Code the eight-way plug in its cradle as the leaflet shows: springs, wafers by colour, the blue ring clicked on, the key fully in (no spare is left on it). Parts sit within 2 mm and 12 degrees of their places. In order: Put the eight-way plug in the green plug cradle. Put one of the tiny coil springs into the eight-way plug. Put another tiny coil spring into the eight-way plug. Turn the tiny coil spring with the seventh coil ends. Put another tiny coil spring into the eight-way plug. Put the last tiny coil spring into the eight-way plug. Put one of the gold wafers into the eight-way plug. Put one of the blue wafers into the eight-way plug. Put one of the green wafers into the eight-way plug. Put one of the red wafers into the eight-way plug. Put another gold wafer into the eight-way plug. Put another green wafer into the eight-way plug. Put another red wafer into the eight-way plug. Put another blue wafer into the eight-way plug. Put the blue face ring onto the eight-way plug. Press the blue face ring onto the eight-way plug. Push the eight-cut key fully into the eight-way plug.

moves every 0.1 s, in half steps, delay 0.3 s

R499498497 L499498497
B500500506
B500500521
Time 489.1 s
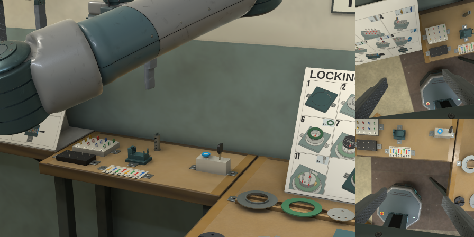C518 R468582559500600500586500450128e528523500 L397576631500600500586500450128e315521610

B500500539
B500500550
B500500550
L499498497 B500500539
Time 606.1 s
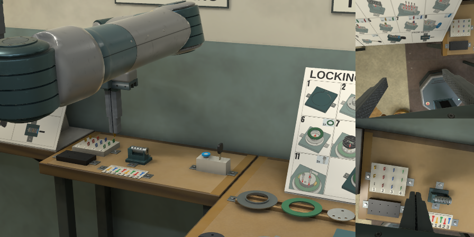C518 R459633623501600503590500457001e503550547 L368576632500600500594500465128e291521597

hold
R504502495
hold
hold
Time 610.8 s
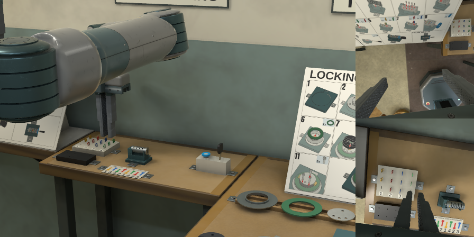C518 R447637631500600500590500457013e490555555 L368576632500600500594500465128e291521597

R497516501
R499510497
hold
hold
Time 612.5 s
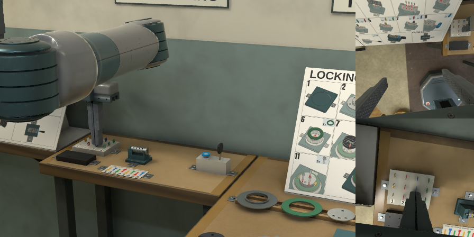C518 R441644635500600500590500457001e479560560 L368576632500600500594500465128e291521597

R504472495502512501500
R508468492500526500500
R513468488500554500500
R522466483500582500500e520474493
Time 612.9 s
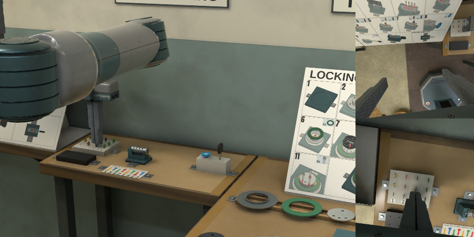C518 R441642635500600500589500455001e480559560 L368576632500600500594500465128e291521597

R533468479500608500500
R539470473500624500500
R543476468501634503500
R544480466501636503500
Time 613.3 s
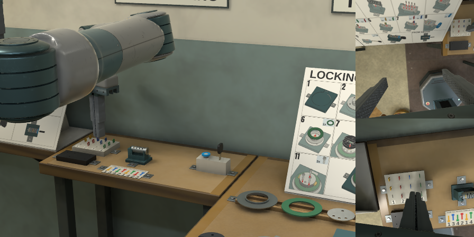C518 R444637633500600500565500424001e484554558 L368576632500600500594500465128e291521597

R545486464499638502500
R545488464499636502500
R544490466500638500500
R542492466500636500500e539484475
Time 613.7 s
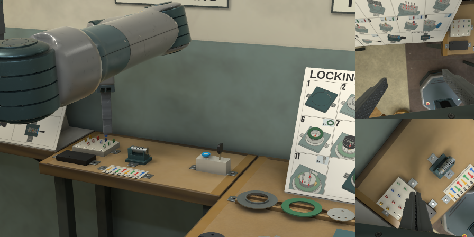C518 R451633628499600501493501400001e493551554 L368576632500600500594500465128e291521597

R542496466500636500500e533482479
R540496467499636502500
R541500469499638502500
R538502470500636500500
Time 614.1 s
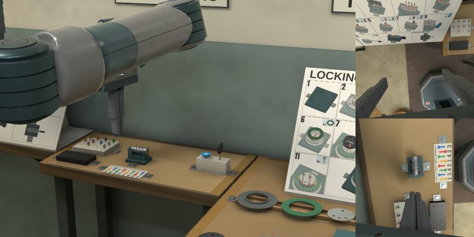C518 R458632623500600501425501434001e500548549 L368576632500600500594500465128e291521597

R537506474500626500500
R531506476500608500500
R527510481502580501500
R522514483500550500500
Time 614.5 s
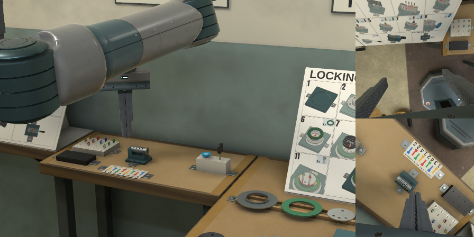C518 R465633618500600501400500506001e506545545 L368576632500600500594500465128e291521597

R516512487500526500500
hold
hold
hold
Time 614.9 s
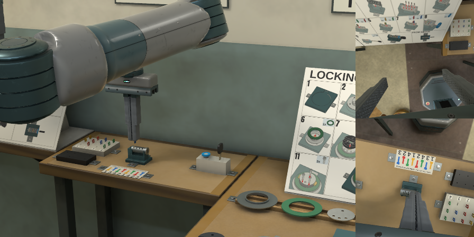C518 R469635615500600501409500542001e509546542 L368576632500600500594500465128e291521597

hold
R501504498
R501508498
hold
R499504497
R496502498
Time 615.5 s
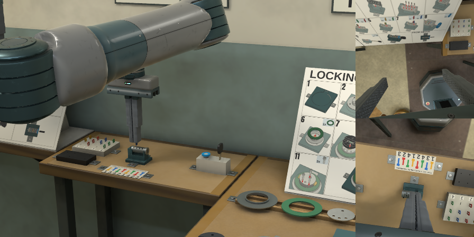C518 R469636615500600501410500543001e509546542 L368576632500600500594500465128e291521597

hold
R494502500
hold
R496504498
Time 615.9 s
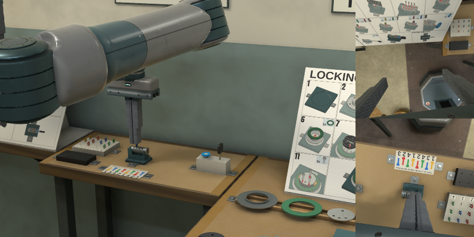C518 R469636615500600501410500543001e509547542 L368576632500600500594500465128e291521597

R500504496
R502500496
hold
hold
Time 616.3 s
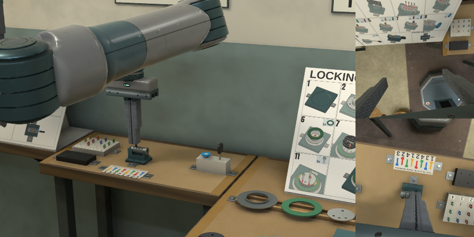C518 R468637615500600501410500543001e509547543 L368576632500600500594500465128e291521597

hold
R500498496497500501500
R500498494
R499500493497500501500
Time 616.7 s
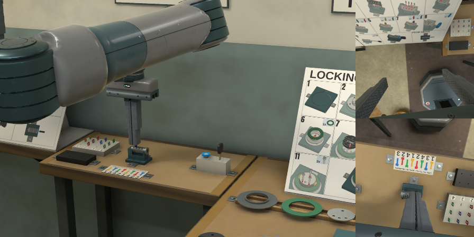C518 R468637615500600501410500543001e509547542 L368576632500600500594500465128e291521597

R500504496
R500506496
R500506496
R500504496
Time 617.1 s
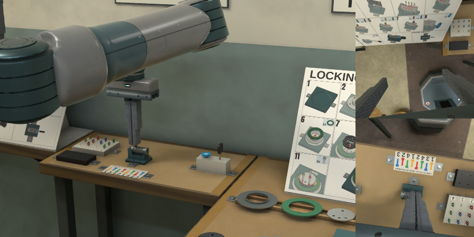C518 R468637615500600500410500543001e509547543 L368576632500600500594500465128e291521597

hold
hold
hold
R501502498
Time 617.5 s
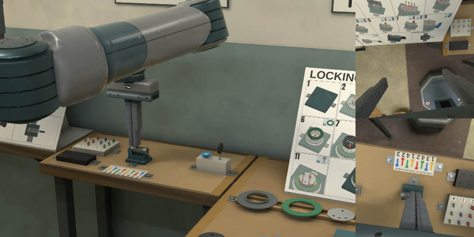C518 R468638615500600500410500543001e509548543 L368576632500600500594500465128e291521597

R501502498499500502512
hold
hold
R503498499500500500500
hold
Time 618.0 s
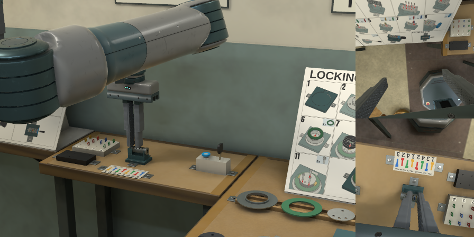C518 R468639615499600499410500543013e509548543 L368576632500600500594500465128e291521597

R501492498
R496486498
R481480509
R461480521
R437486537501500498500e438498546
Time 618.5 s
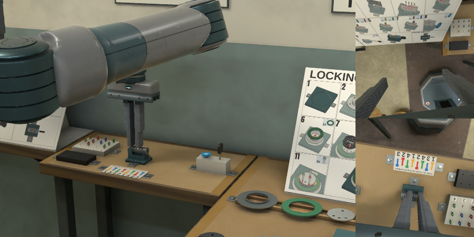C518 R468638615499600499410500543013e509548543 L368576632500600500594500465128e291521597

R417494548e419502555
R408506555503500499500
R409518553
R429530542
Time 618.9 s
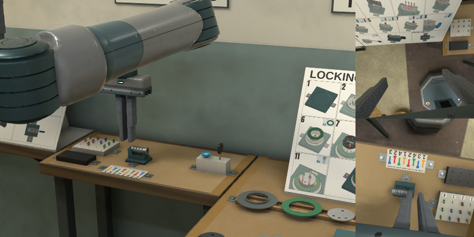C518 R460636620500600499410500543013e501547549 L368576632500600500594500465128e291521597

R452534528
R475532513
R490524504
R498516499
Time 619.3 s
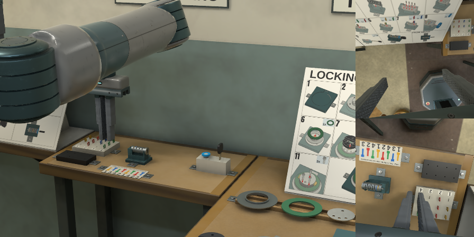C518 R447640629500600500410500543013e488551556 L368576632500600500594500465128e291521597

R499512497
hold
hold
hold
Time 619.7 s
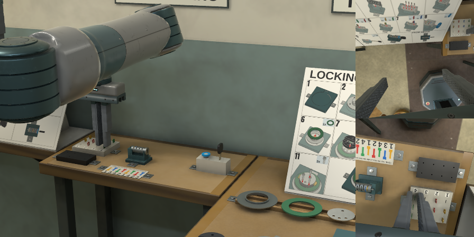C518 R446644629500600500410500543013e486553557 L368576632500600500594500465128e291521597

R502498496500500500497
hold
R502498496500500500497
hold
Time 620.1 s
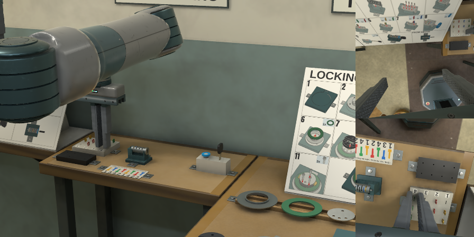C518 R445644629500600500410500543010e486554557 L368576632500600500594500465128e291521597

R501498498500500500497
hold
hold
hold
